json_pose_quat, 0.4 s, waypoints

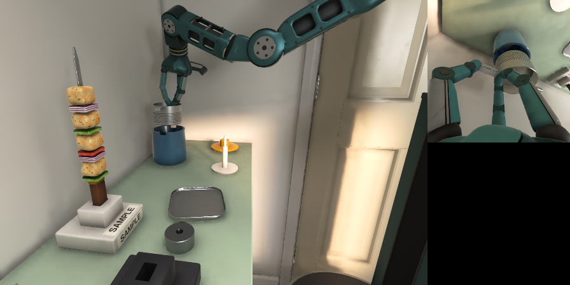R 669 -94 193, 18 10 -98, -4 100 9, 21, tips 0 -44 152, 5 3 154, -5 3 154. Camera 381 635 294, 18 -93 -30, -98 -19 0
{"arm": {"position": [0.669, -0.094, 0.193], "rotation": [0.093, -0.016, 0.994, 0.047], "gripper": 0.021, "thumb": [0.000, -0.044, 0.152], "index": [0.005, 0.003, 0.154], "middle": [-0.005, 0.003, 0.154]}}

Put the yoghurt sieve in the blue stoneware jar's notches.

{"arm": {"position": [0.669, -0.093, 0.165], "rotation": [0.080, -0.019, 0.996, 0.046], "gripper": 0.043, "thumb": [0.000, -0.013, 0.141], "index": [-0.032, -0.019, 0.116], "middle": [0.032, -0.019, 0.117]}}
